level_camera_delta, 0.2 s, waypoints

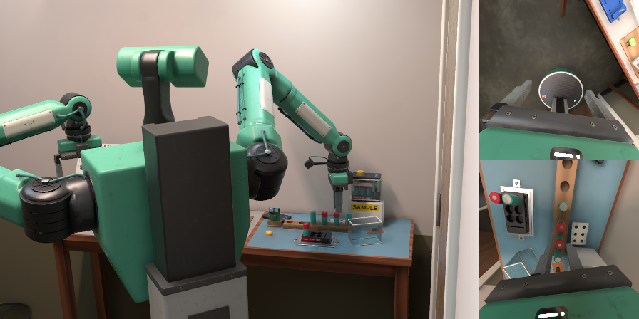R 281 726 1913, 0 100 0, 0 0 100, 30. L -454 526 1672, 0 100 0, 91 0 41, 110. Camera 806, -1 28 96, 100 5 0

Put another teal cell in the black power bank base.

R499501500500502499500 L500500500500500500500
